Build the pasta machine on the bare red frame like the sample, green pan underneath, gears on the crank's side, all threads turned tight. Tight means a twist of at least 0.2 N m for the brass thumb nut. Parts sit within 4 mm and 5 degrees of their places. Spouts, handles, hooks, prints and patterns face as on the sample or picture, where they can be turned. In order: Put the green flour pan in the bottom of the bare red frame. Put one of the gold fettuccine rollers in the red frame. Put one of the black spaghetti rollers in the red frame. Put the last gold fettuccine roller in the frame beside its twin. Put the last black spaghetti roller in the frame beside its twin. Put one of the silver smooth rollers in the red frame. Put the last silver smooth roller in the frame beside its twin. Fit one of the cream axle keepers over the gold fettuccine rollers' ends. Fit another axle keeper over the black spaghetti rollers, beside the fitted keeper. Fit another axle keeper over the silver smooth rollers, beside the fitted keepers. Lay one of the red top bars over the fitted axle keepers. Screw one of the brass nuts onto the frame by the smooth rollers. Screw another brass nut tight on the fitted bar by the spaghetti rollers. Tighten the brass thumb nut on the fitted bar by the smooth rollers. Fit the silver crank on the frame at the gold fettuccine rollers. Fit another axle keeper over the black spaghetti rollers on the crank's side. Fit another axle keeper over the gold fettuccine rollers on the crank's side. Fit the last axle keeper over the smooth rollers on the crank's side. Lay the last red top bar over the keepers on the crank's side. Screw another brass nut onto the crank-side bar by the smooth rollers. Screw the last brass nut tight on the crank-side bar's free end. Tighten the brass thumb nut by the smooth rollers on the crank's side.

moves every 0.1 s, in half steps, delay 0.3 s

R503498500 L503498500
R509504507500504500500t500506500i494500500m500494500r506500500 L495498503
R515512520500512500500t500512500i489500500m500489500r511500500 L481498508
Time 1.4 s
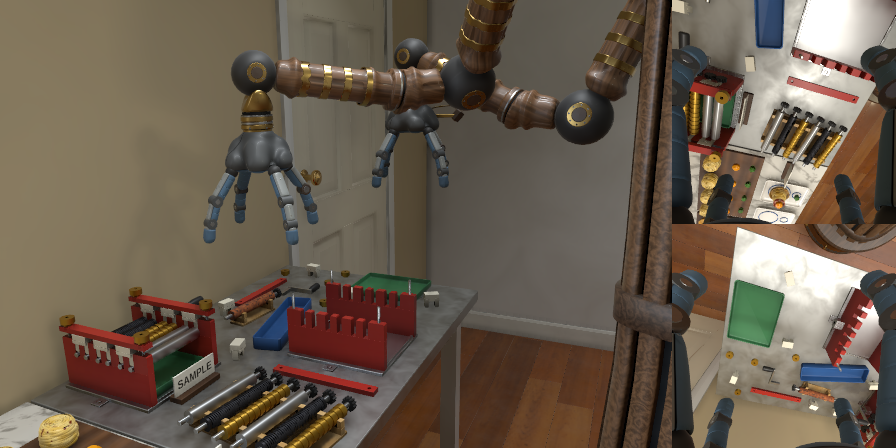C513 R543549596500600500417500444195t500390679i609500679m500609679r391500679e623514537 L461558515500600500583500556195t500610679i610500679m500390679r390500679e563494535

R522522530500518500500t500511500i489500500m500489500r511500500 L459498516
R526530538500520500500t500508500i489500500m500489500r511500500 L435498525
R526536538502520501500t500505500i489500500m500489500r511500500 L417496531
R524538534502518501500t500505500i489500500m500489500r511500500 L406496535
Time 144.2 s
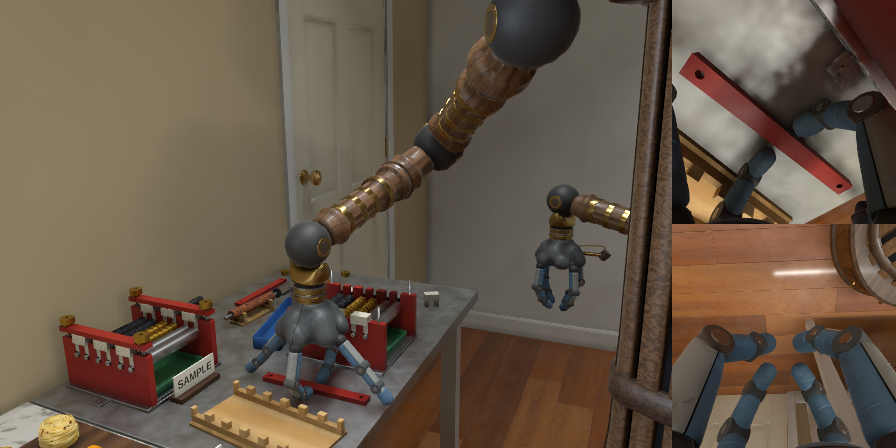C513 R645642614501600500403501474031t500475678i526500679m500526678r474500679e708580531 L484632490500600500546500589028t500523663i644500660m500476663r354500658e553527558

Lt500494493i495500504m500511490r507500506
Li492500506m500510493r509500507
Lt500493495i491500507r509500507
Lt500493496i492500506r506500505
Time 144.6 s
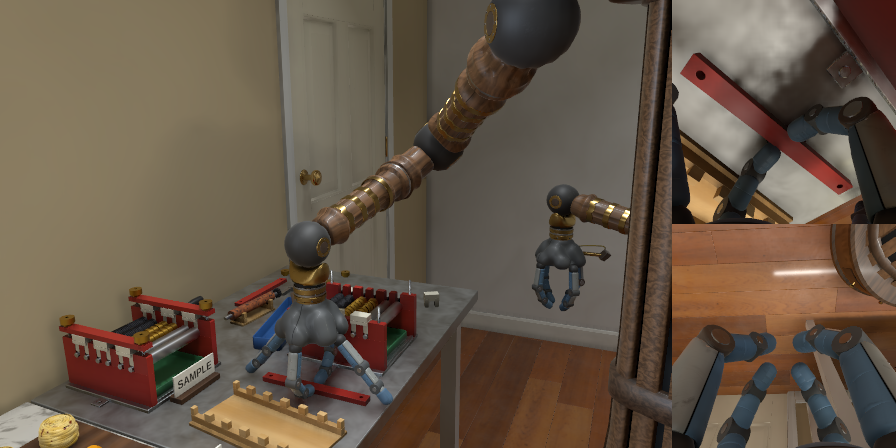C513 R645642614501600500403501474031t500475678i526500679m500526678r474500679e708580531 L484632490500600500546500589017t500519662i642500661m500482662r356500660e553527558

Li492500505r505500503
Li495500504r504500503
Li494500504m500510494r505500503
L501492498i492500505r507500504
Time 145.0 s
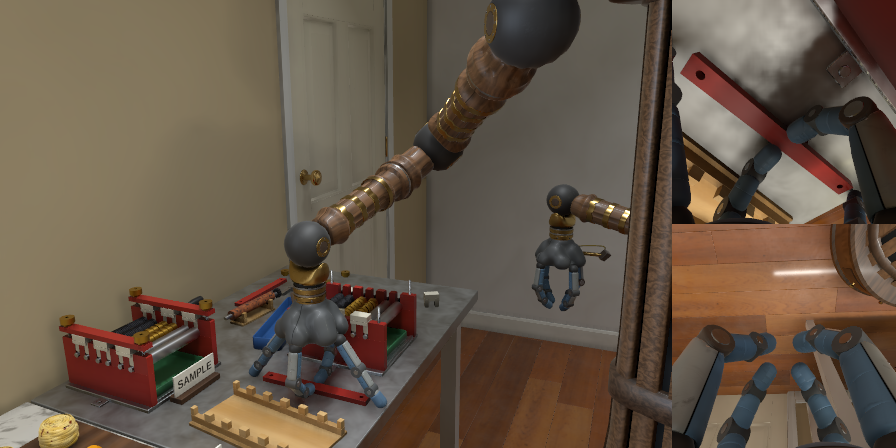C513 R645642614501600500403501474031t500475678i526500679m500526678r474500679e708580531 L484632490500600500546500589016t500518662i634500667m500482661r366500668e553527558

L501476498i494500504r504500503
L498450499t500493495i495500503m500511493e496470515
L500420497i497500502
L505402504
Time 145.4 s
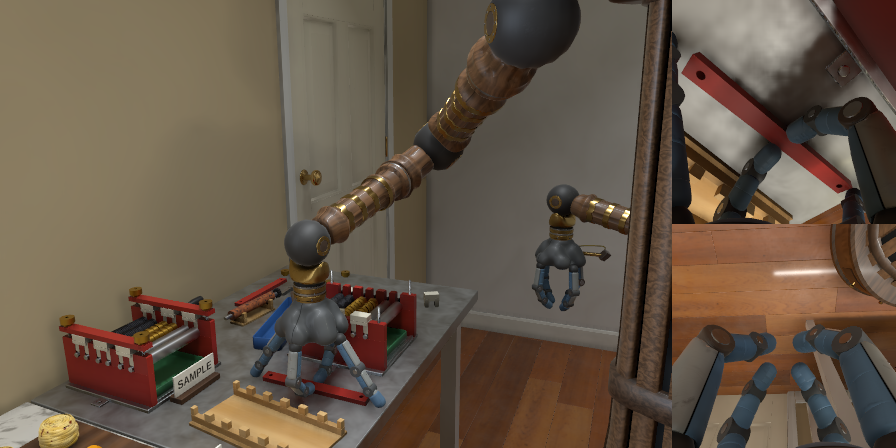C513 R645642614501600500403501474031t500475678i526500679m500526678r474500679e708580531 L484631490500600500546500589016t500517662i628500671m500482662r374500673e553526559

L508394519
L516404541
L526428567498500499500
L533450584i500500499m500512492
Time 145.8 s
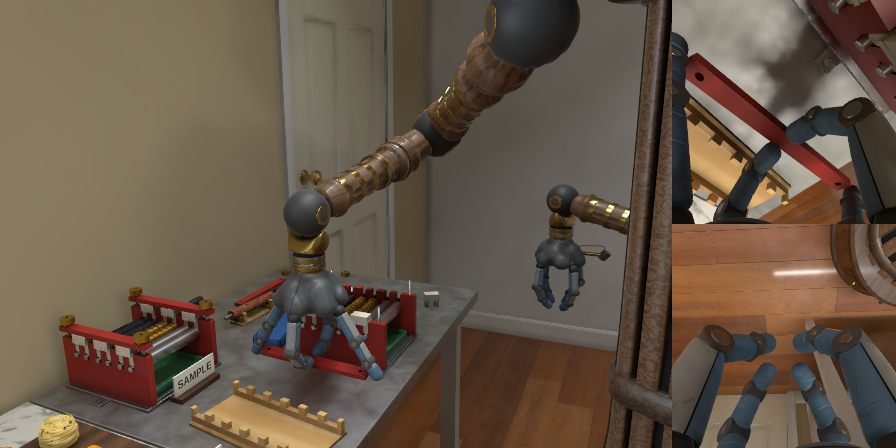C513 R645642614501600500403501474031t500475678i526500679m500526678r474500679e708580531 L484613491500600500546500589016t500517662i625500674m500482663r372500672e555515564

L535466588
L529480573500500500500t500494496i499500500e571450510
L519488550500500500500i495500502m500512491e546462506
L510494526i494500503
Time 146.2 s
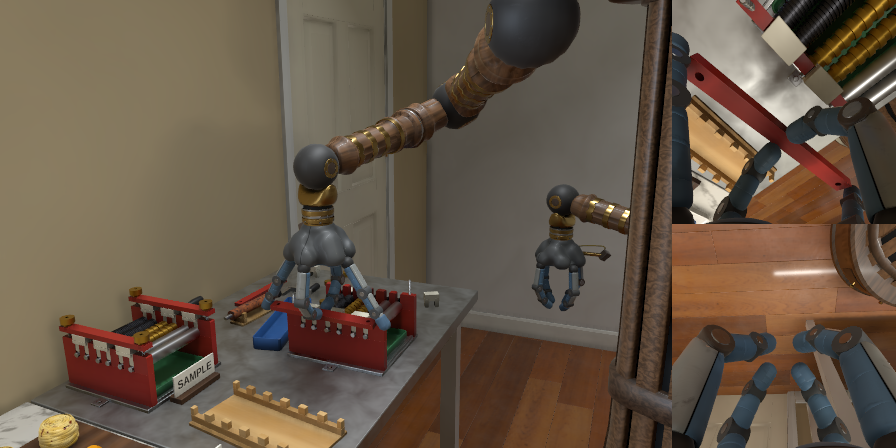C513 R645642614501600500403501474031t500475678i526500679m500526678r474500679e708580531 L490598507500600500546501589016t500517662i624500674m500482663r372500672e572501569

L504498508
Lt500493495i494500503
hold
hold
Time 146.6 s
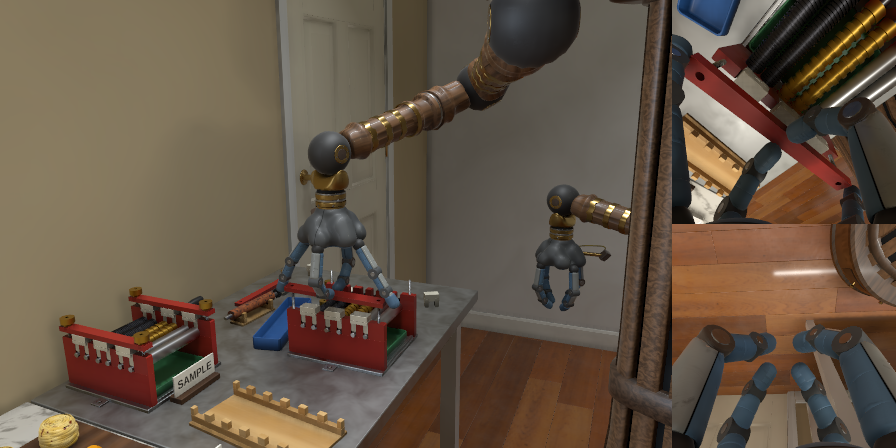C513 R645642614501600500404501474031t500475678i526500679m500526678r474500679e708580531 L494596517500600499546501589016t500517662i621500674m500482663r372500672e579496570

L500496500492500504500
L500496500483500509500
L503496500480502510500
L503496500481502508500
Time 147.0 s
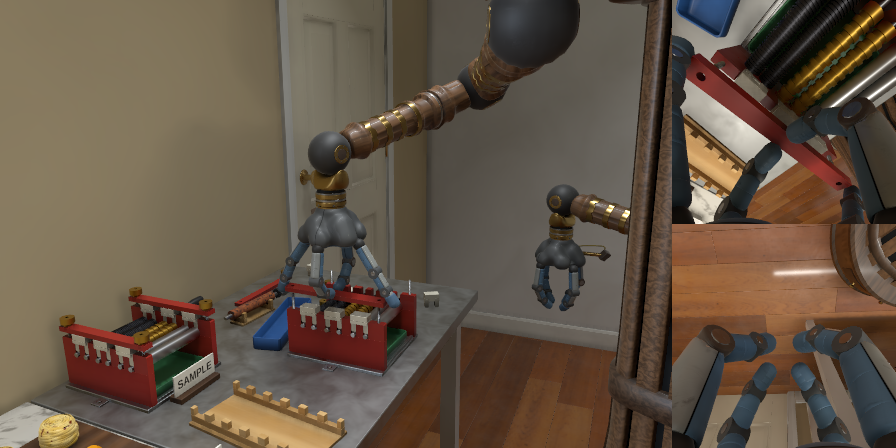C513 R645642614501600500403501474031t500475678i526500679m500526678r474500679e708580531 L494596517499600497546504589015t500517662i620500675m499482663r372500672e581496570

L500498500488502506500
L497500498496500502500
hold
L500498497
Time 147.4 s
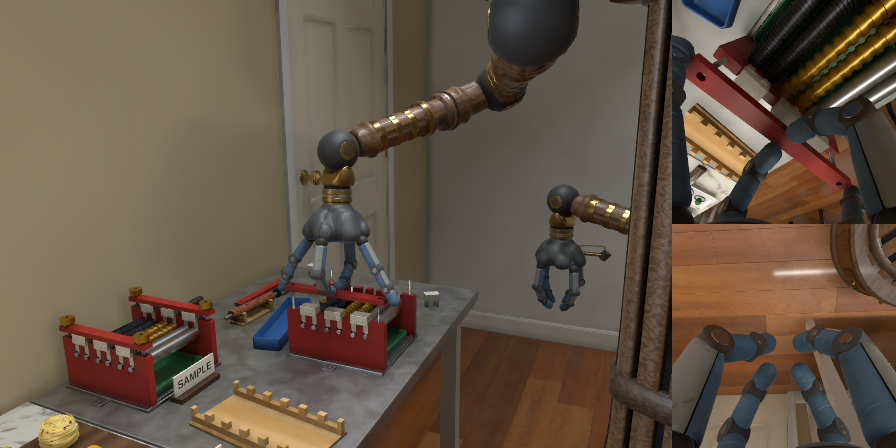C513 R645642614500600500403501474031t500475678i526500679m500526678r474500679e708580531 L494595517493599484546517587015t500517662i620500675m499482663r372500672e591498568

hold
hold
hold
L502500497
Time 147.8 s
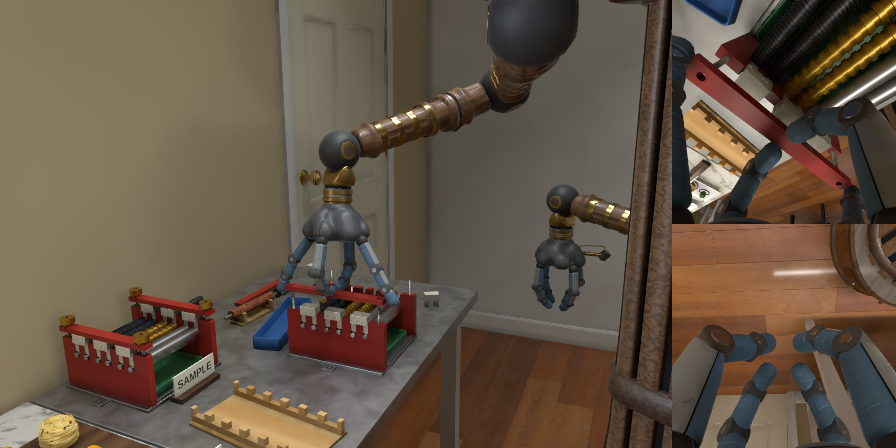C513 R645642614501600500404501474031t500475678i526500679m500526678r474500679e708580531 L494595517493598483546518587015t500517662i620500675m499482663r372500672e591498568

hold
hold
hold
L497502498
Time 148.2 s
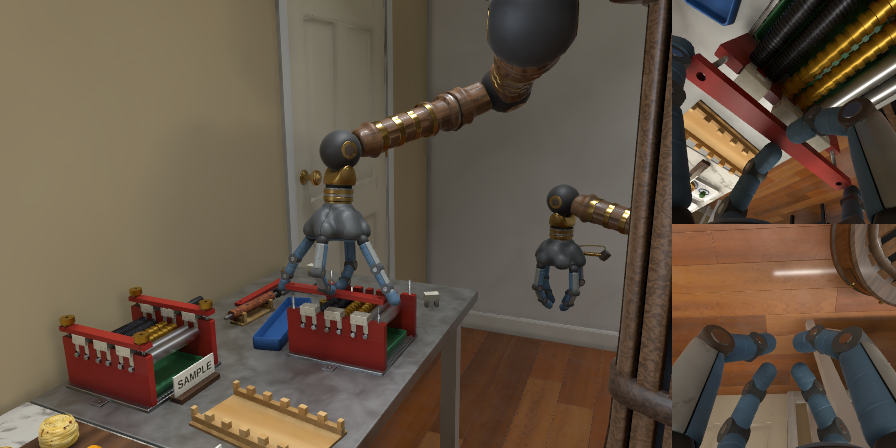C513 R645642614501600500403501474031t500475678i526500679m500526678r474500679e708580531 L494595517493598483546518587015t500517662i620500675m499482663r372500672e591498567

L496506499502500497500
L496508499505500497500
L497508498t500494496m502512491
L498508496503500500500
L500510497
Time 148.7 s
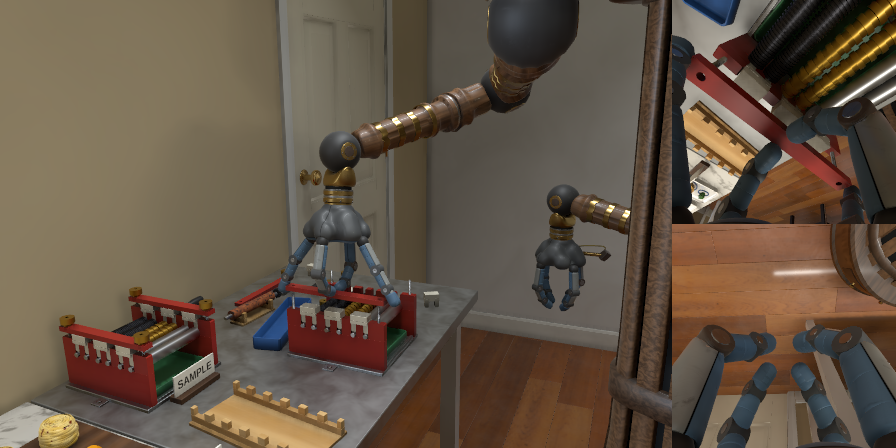C513 R645642614501600500403501474031t500475678i526500679m500526678r474500679e708580531 L494596517494599485546516587015t500517662i620500675m499482663r372500672e589498568

L500510497
L500510497
L500510497
L500510497
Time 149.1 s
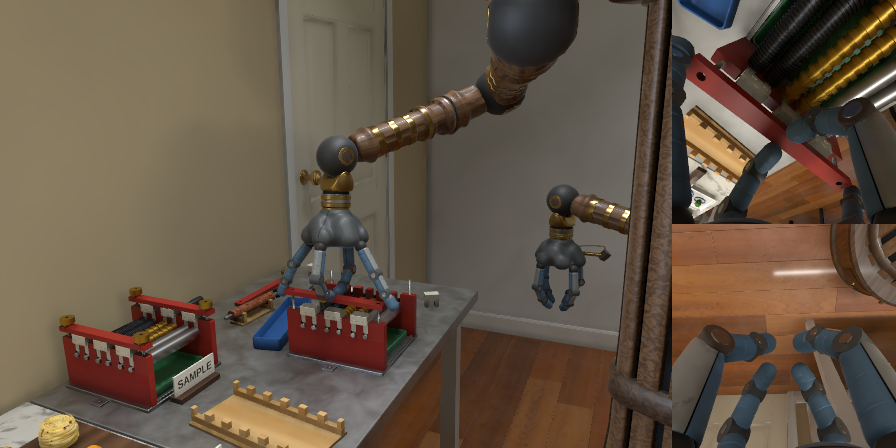C513 R645642614500600500403501474031t500475678i526500679m500526678r474500679e708580531 L494598517494599486546515587015t500517663i620500675m499482663r372500672e588500568

L500510497
L500510497
L500510497
hold
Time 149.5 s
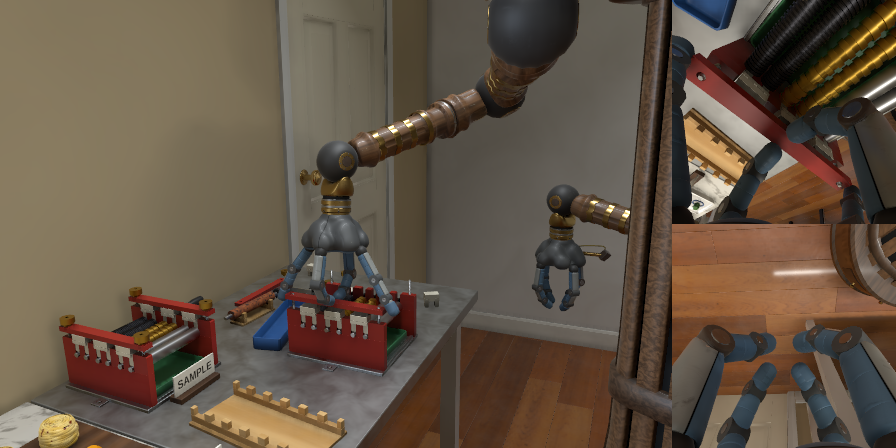C513 R645642614501600500403501474031t500475678i526500679m500526678r474500679e708580531 L494601517494599486546515587015t500517663i620500675m499482663r372500672e588501567

hold
hold
hold
Li496500502m502511492
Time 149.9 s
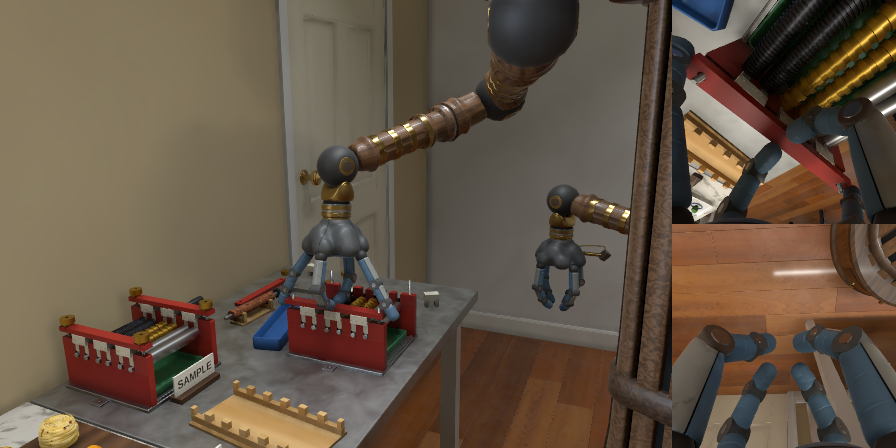C513 R645642614500600500403501474031t500475678i526500679m500526678r474500679e708580531 L494602517494599486546515587015t500517662i620500675m499482663r372500672e588502567

Lt500497498i498500501m501505496
Lt500501500i499500500m500499500r499500500
Li499500500
Lt500502500i499500500m500498500
Lt500503500m500497500
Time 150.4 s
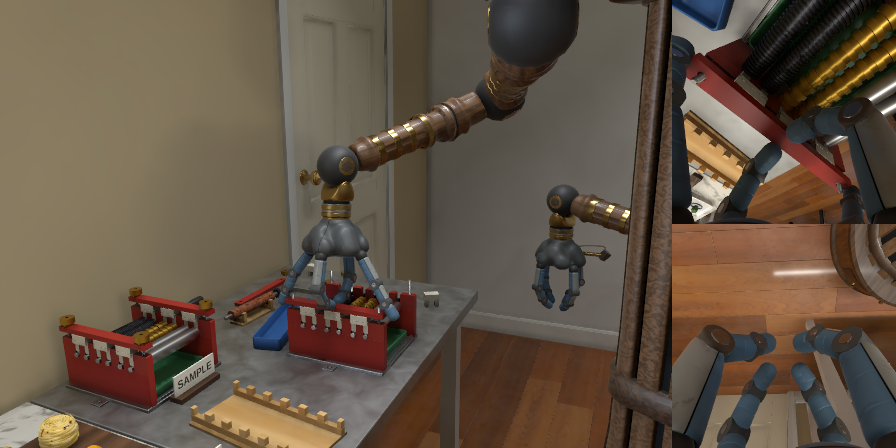C513 R645642614501600500403501474031t500475678i526500679m500526678r474500679e708580531 L494603517494599486546515587016t500517662i620500675m499482663r372500672e588502567

Lt500504500m500496500r501500501
Lt500507500i511500494m500493500r492500494
Li515500491r488500491
Li516500490r488500491
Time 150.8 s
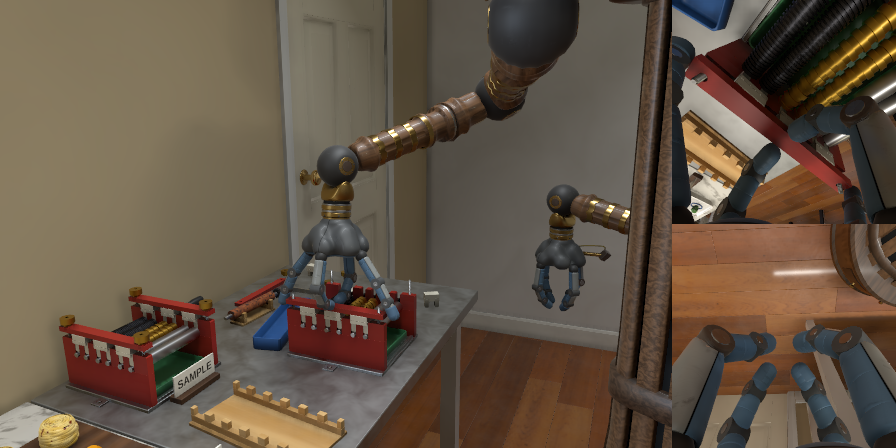C513 R645642614501600500403501474031t500475678i526500679m500526678r474500679e708580531 L494603517494599486546515587024t500522662i620500675m499478663r371500671e588502567

Li513500491m501498500r489500491
Li510500493r494500495
Li508500494r495500496
Li506500496
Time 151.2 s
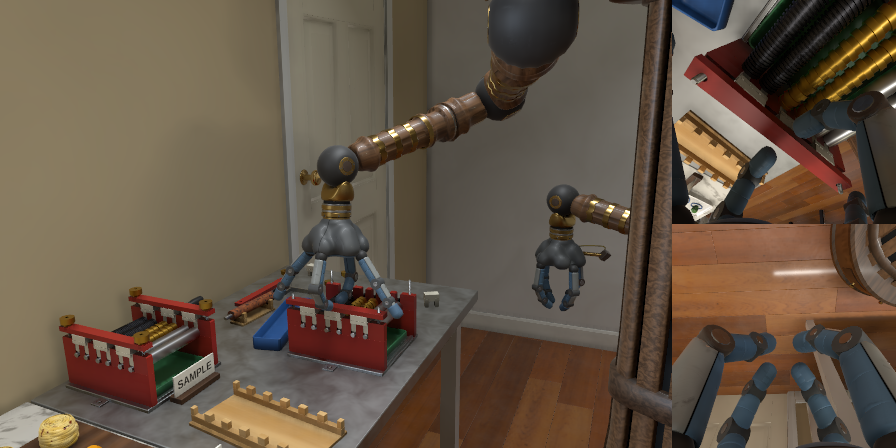C513 R645642614501600500403501474031t500475678i526500679m500526678r474500679e708580531 L494602517494599486546515587033t500526662i637500665m500474663r362500664e588502567

Lr495500496
L500490497r495500495
L500474497
L498454499i501500499
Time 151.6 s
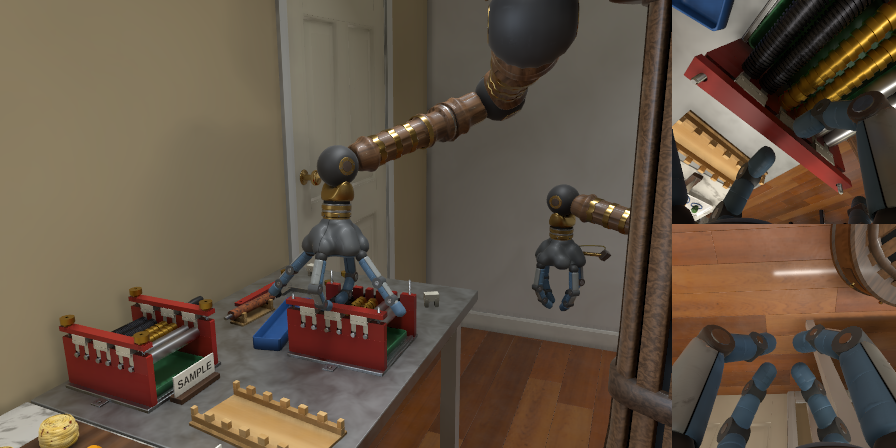C513 R645642614501600500403501474031t500475678i526500679m500526678r474500679e708580531 L494602517494599486546515587033t500526662i646500658m500473663r357500661e588502567

L498440499
L500444497
L500460497e498468506
L500478497e498482503
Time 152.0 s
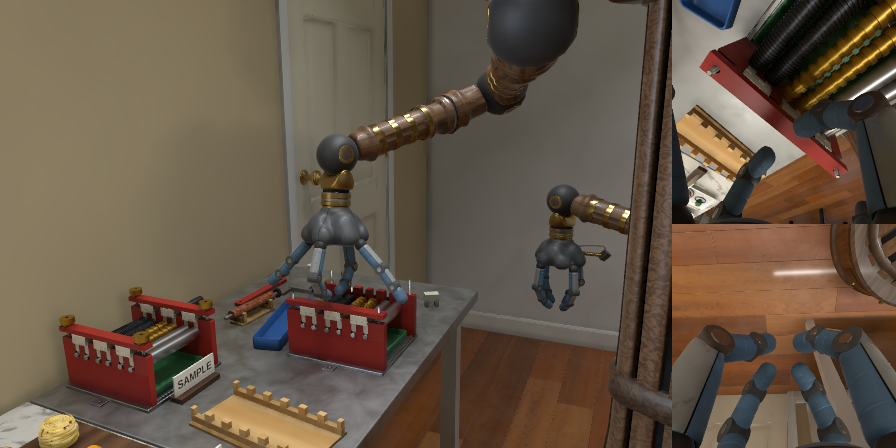C513 R645642614501600500403501474031t500475678i526500679m500526678r474500679e708580531 L493593517494599487546515587033t500526662i645500659m500473663r354500657e589497568

Le499492502
hold
hold
hold
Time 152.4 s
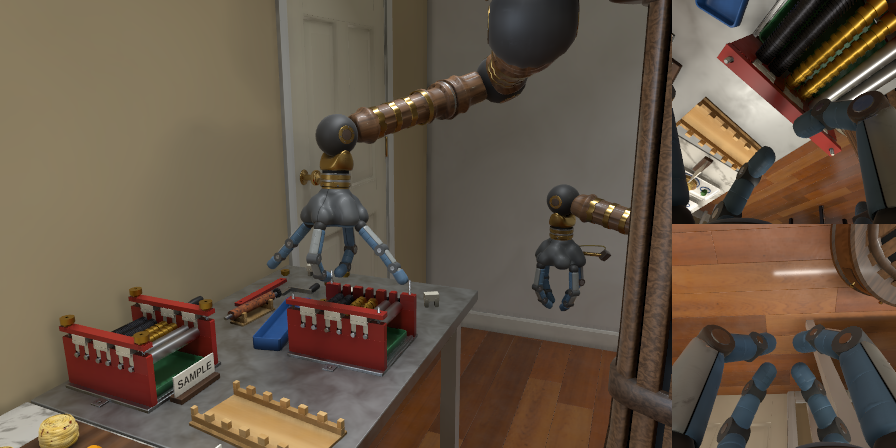C513 R645642614501600500403501474031t500475678i526500679m500526678r474500679e708580531 L494588517494599486546515587034t500526662i645500659m500473663r354500657e589492569

hold
hold
L497500498
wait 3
Lt500506505i499500501m500495505r503500503
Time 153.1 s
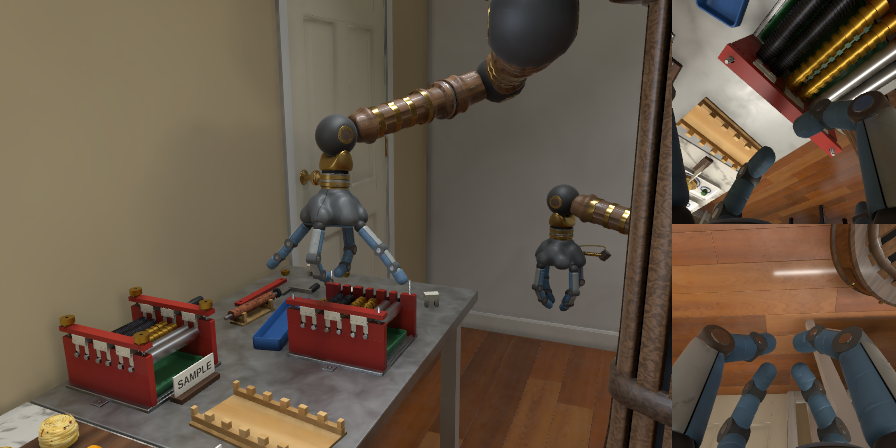C513 R645642614501600500403501474031t500475678i526500679m500526678r474500679e708580531 L493588517494599486546515587034t500526662i645500659m500473663r354500657e588492569

Lt500523514i489500508m500478513r512500510
Lt500555520i476500515m500446519r525500517
Lt500567512i470500517m500428511r531500518
Lt500556501i477500511r525500512
Lt500531496m500467496
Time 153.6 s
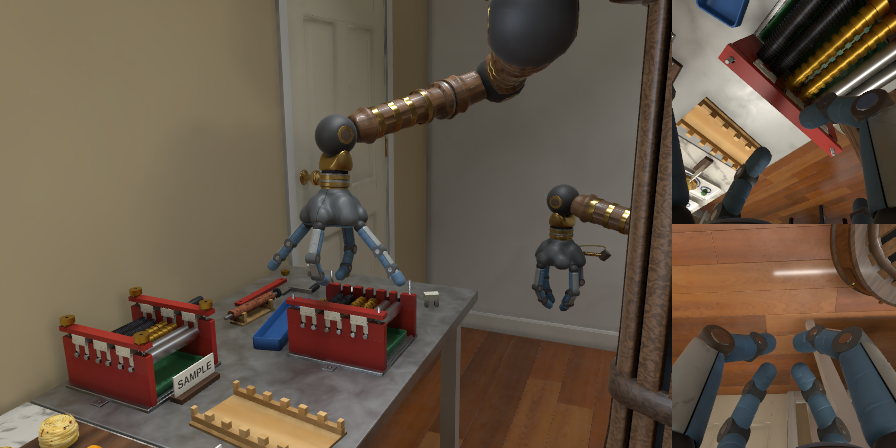C513 R645642614501600500403501474031t500475678i526500679m500526678r474500679e708580531 L493588517494599486546515587083t500553678i633500667m500450677r365500667e588492569

Lt500512497
hold
hold
L500482497t500498500i498500501m500500499r502500501
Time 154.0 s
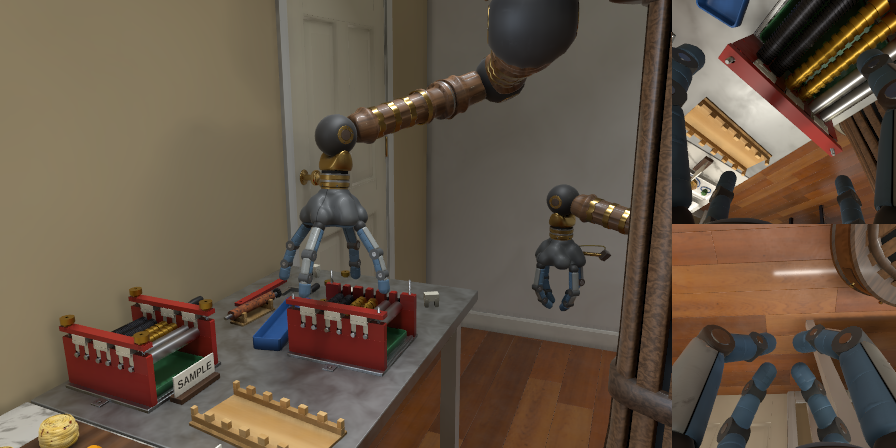C513 R645642614501600500403501474031t500475678i526500679m500526678r474500679e708580531 L493588517494599486546515587195t500609680i611500678m500392680r390500678e588492569

L500466497t500488500i492500501m500506500r508500501
L500462497t500488500i487500501m500511500r513500501
L500466497t500491500i489500500m500511500r511500500
L500480497t500495499i490500499m500510499r510500499
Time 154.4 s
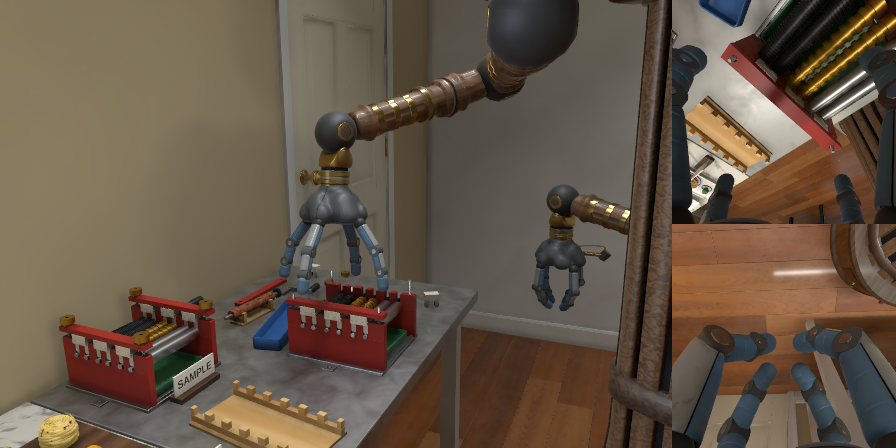C513 R645642614501600500403501474031t500475678i526500679m500526678r474500679e708580531 L493584517494599486546515587192t500605680i608500679m500393679r393500679e589490569

Lt500496499i490500499m500510499r510500499
Lt500495500i489500500m500511500r511500500
L500500497t500494500i488500500m500512500r512500500
Lt500492500i488500500m500513500r512500500
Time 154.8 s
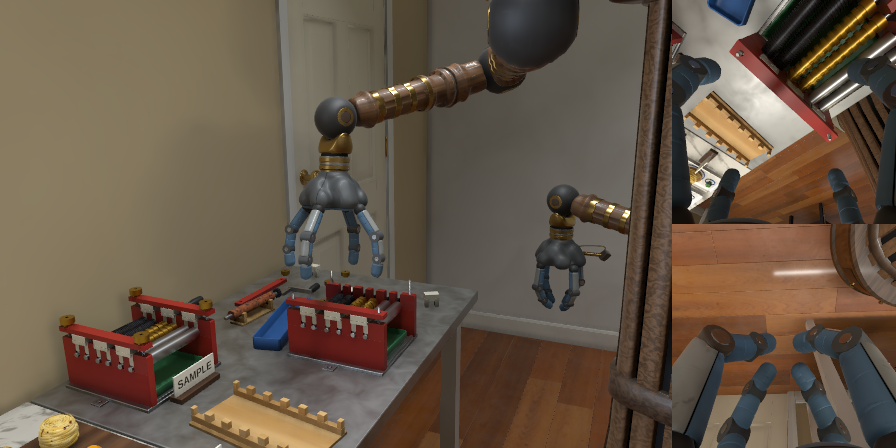C513 R645642614501600500403501474031t500475678i526500679m500526678r474500679e708580531 L493579517494599486546515587167t500594679i592500679m500408679r408500679e589488570

Lt500492500i488500500m500512500r511500500
Lt500492500i488500500m500512500r512500500 B501499500
Lt500492500i488500500m500512500r512500500 B503494500
Lt500491500i488500500m500512500r512500500 B507487500
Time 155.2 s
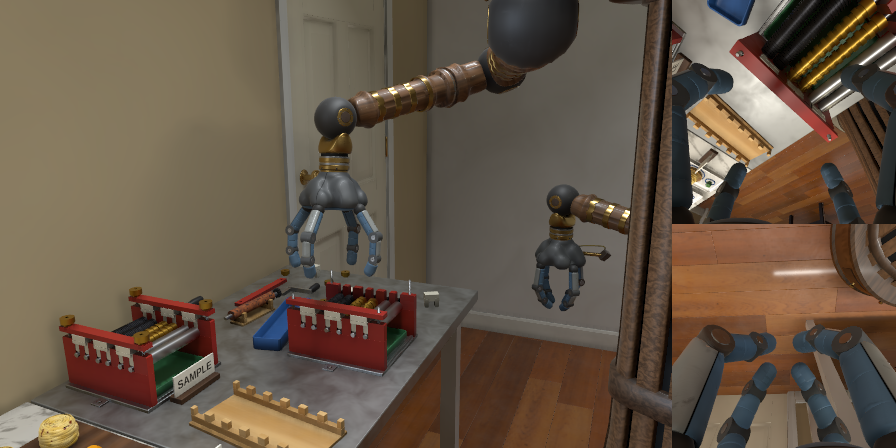C513 R645642614501600500403501474031t500475678i526500679m500526678r474500679e708580531 L493579517494599486546515587143t500585679i578500679m500423679r423500679e589488570

Lt500490500i488500500m500512500r512500500 B511479500
Lt500491500i488500500m500512500r512500500 B515472500
Lt500489500i488500500m500512500r512500500 B519465500
Lt500488500i488500500m500512500r512500500 B523459500
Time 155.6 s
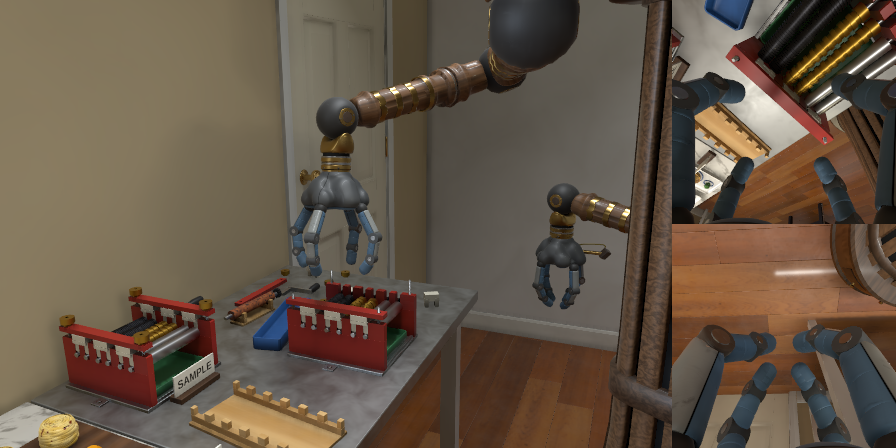C513 R647642619501600501403501474031t500475678i526500679m500526678r474500679e710580537 L496580522494599487546514587118t500574679i563500679m500437679r437500679e592488575

Lt500488500i488500500m500512500r512500500 B526454501
Lt500488500i488500500m500512500r512500500 B528449501
Lt500488500i488500500m500512500r513500500 B529445500
Lt500488500i487500500m500512500r513500500 B531443500
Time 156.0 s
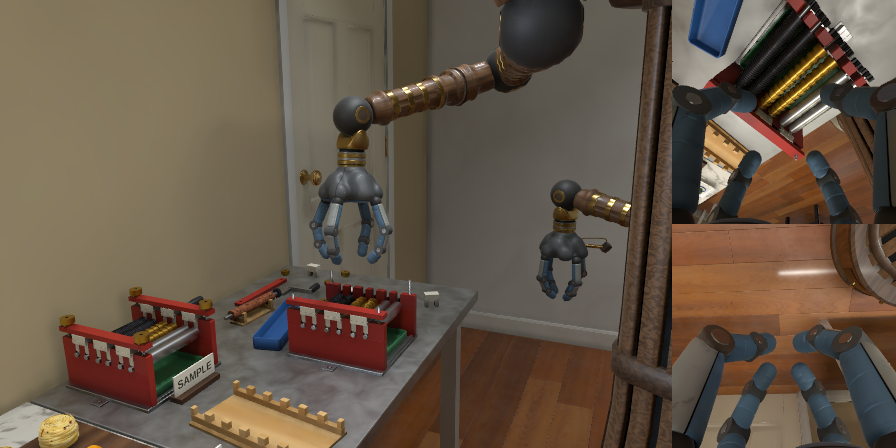C513 R657642638501600501404501474031t500475678i526500679m500526678r474500679e719580555 L505580540494599486546515588089t500560679i549500679m500451679r451500679e601488593

Lt500488500i489500500m500511500r507500500 B532441500
Lt500488500i494500500m500506500r506500500 B533440500
Lt500488500i496500500m500504500r504500500 B533440500
Lt500498499i495500498m500505498r505500498 B532441501
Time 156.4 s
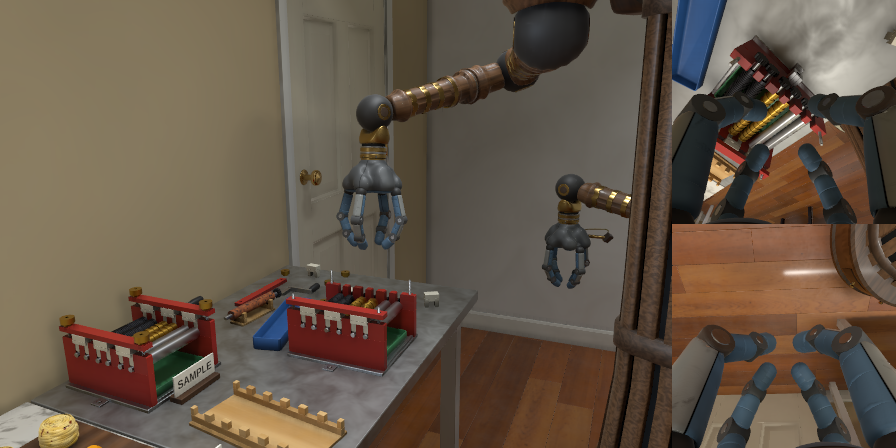C513 R670642663501600501404501474031t500475678i526500679m500526678r474500679e733580580 L518579566494599486546515588059t500544679i534500679m500465679r465500679e614488618

Lt500493497i486500494m500514494r515500494 B531443501
Lt500496500i500499500m499500500r501500500 B529446500
Lt500494499i495500498m500505498r505500498 B527450500
Lt500490496i488500494m500512494r512500494 B524455500
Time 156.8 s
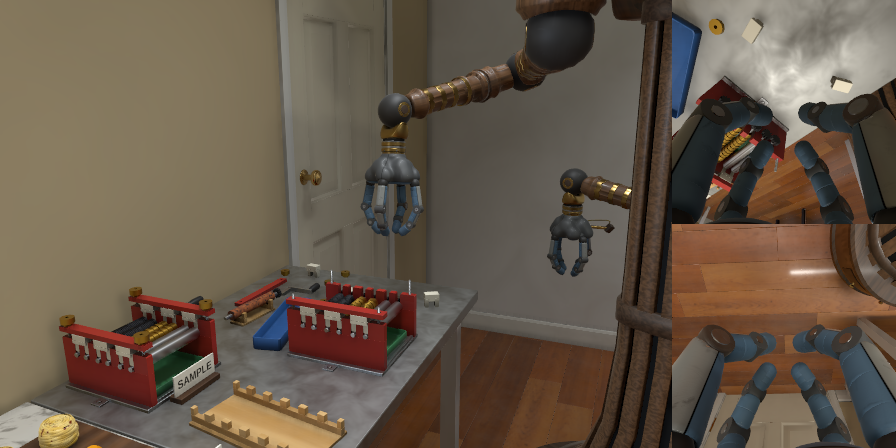C513 R683642690500600500404501473031t500475678i526500679m500526678r474500679e746580607 L532579592494599486546515588042t500535678i527500677m500473677r473500677e628488645

Lt500500501i505500502m500495502r495500502 B522460500
B518467500
B515473500
B511480500
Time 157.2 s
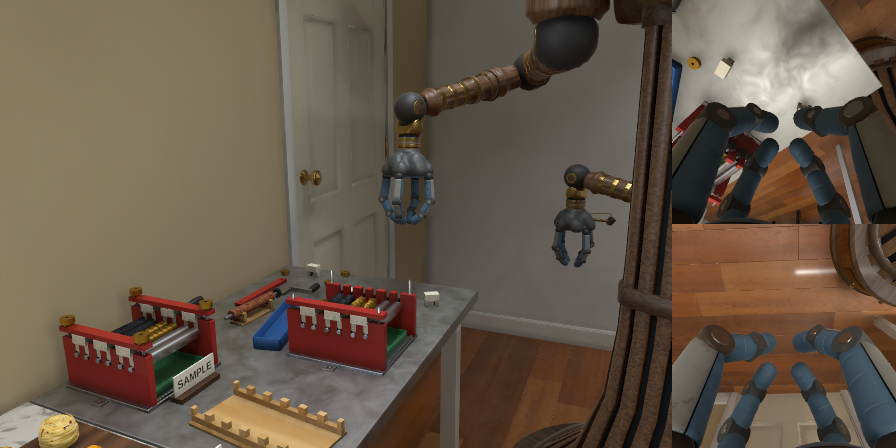C513 R695642712500600500404500473031t500475678i526500679m500526678r474500679e757580628 L544579615494599486546515588030t500527677i523500676m500477676r477500676e638488665

B507488500
hold
hold
hold
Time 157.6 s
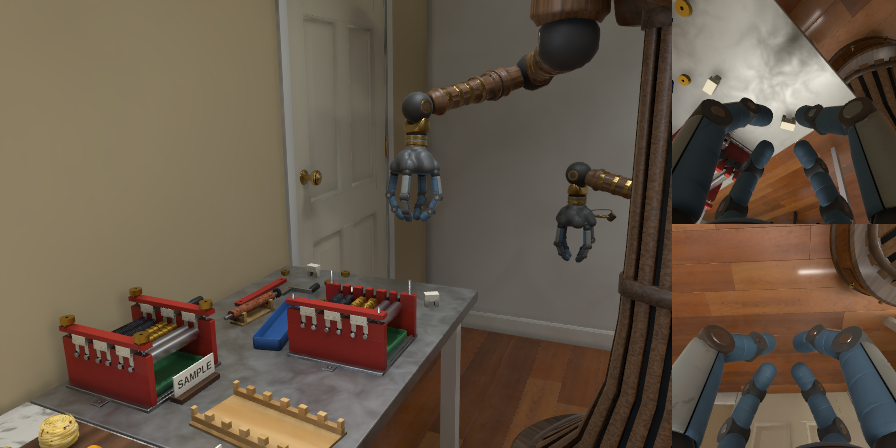C513 R699642720500600500404500473031t500475678i526500679m500526678r474500679e762580637 L548579622494599486546515588041t500530679i530500679m500470679r470500679e643488675

hold
hold
hold
hold
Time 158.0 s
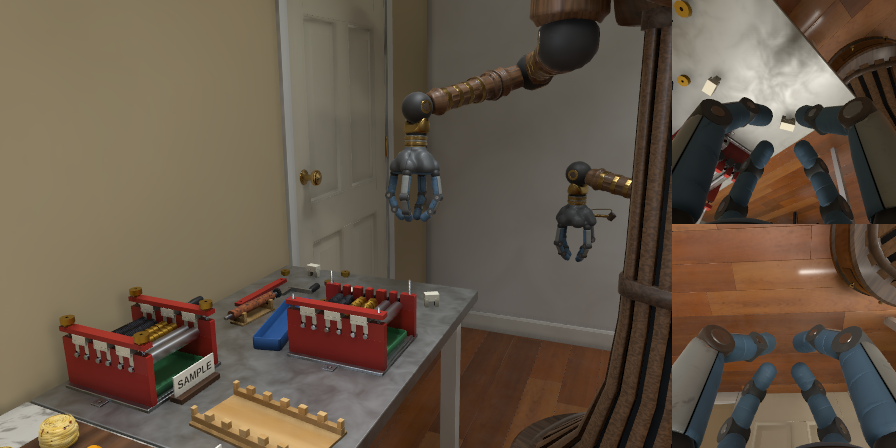C513 R698642719501600501404501473031t500475678i526500679m500526678r474500679e762580637 L547579621494599486546515588041t500530679i530500679m500469679r470500679e643488675

hold
hold
L484506500501498498500
L465516506503496500500
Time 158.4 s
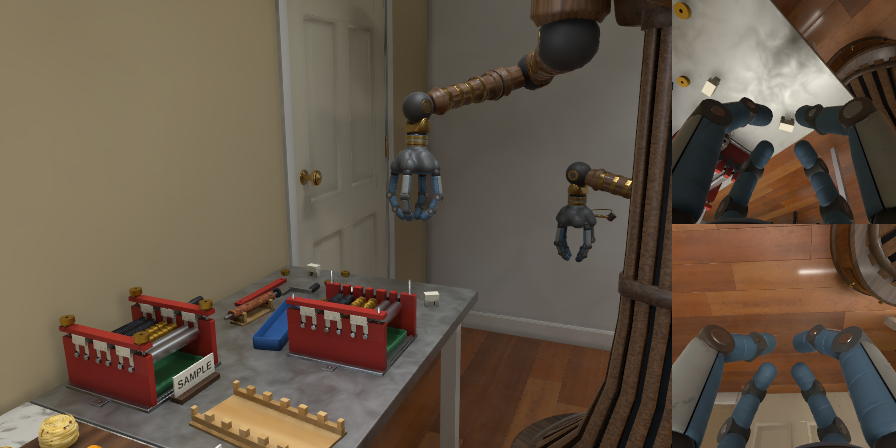C513 R699642720500600500404501473031t500475678i526500679m500526678r474500679e762580637 L548579622494599486546515588041t500530679i530500679m500469679r470500679e643488675

L438528507506492499500
L417538511507488498500
L402544514507486498500
L397546518508486499500e391522496
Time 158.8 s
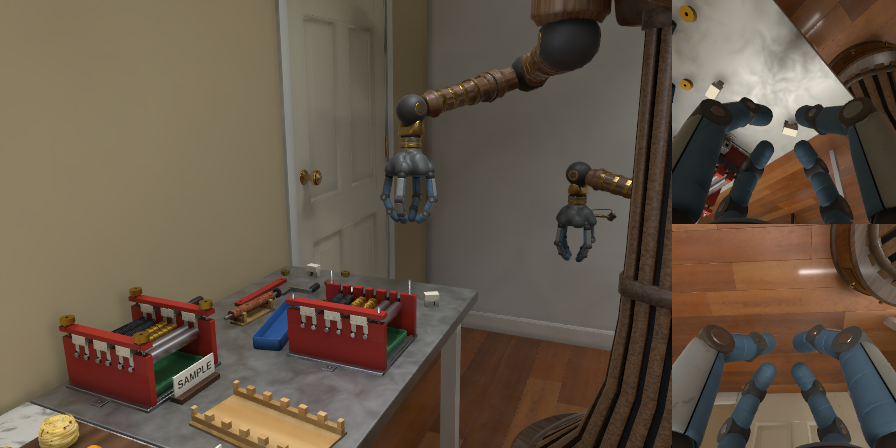C513 R699642720500600500404501473031t500475678i526500679m500526678r474500679e762580637 L540583624495599488543513589041t500530679i530500679m500469679r470500679e634490676

L395546517510486500500e391518490
L394546518510486500500e391522483
L394546518507484501500e393522477
L396546515507484501500e400522472
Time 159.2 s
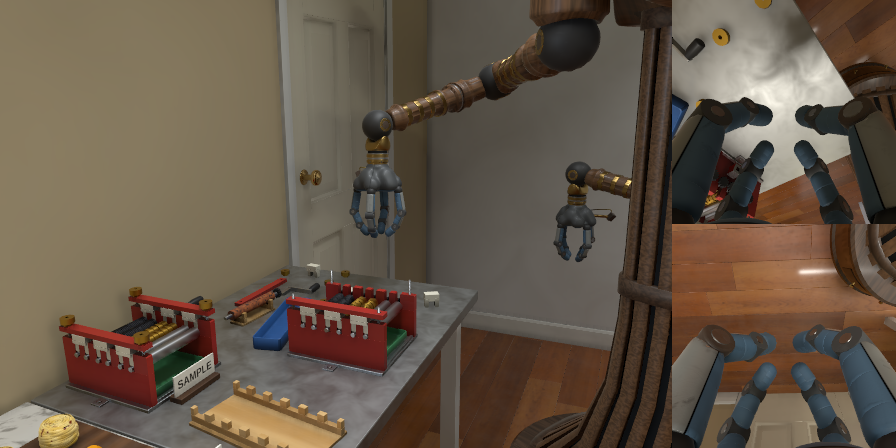C513 R699642720501600501404501473031t500475678i526500679m500526678r474500679e762580637 L518593628499600493533507594041t500530679i530500679m500469679r470500679e610495675

L409544515509488502500e409522469
L424546512509490502500
L451556507506494502500
L476562504503496502500
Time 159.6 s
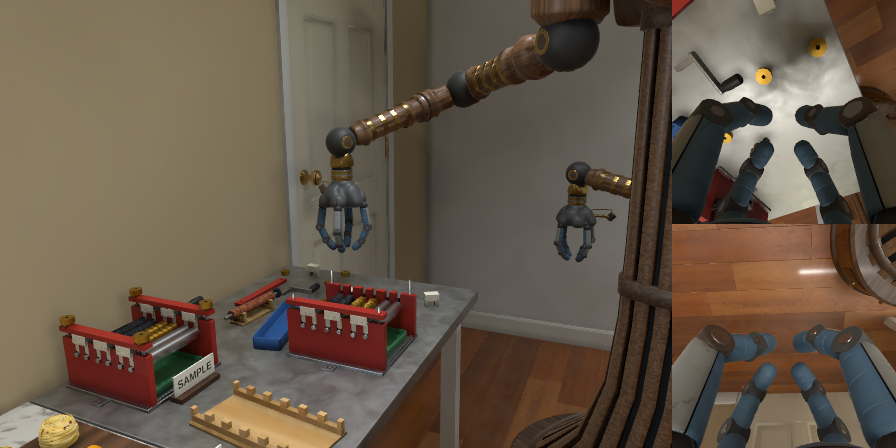C513 R699642720501600501404501473031t500475678i526500679m500526678r474500679e762580637 L496604632501600497522502597041t500530679i530500679m500469679r470500679e587499669

L493554502
L500538500e495520491
L501520498
hold
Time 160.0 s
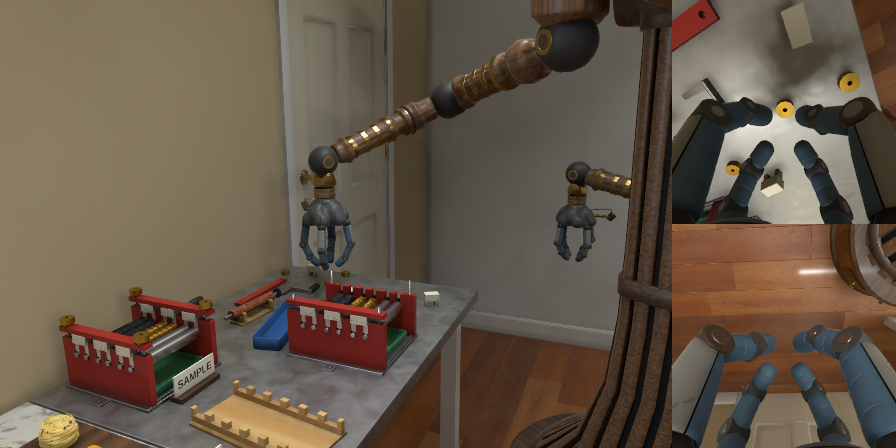C513 R699642720501600501404501473031t500475678i526500679m500526678r474500679e762580637 L488617634501600500519500598041t500530679i530500679m500469679r470500679e580507664

hold
L503498500
L503500500
L503510500
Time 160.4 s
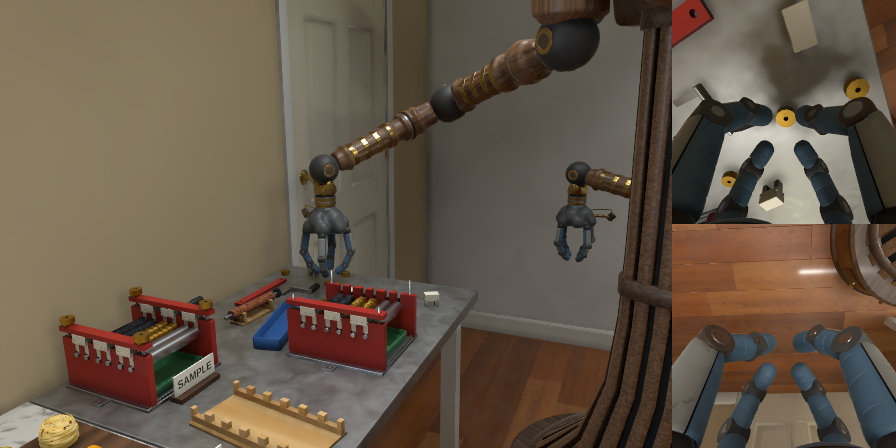C513 R699642720501600501404501473031t500475678i526500679m500526678r474500679e762580637 L488619633500600500519500598041t500530679i530500679m500469679r470500679e579508663

L503522500
L503530500
L503532500
L502526497
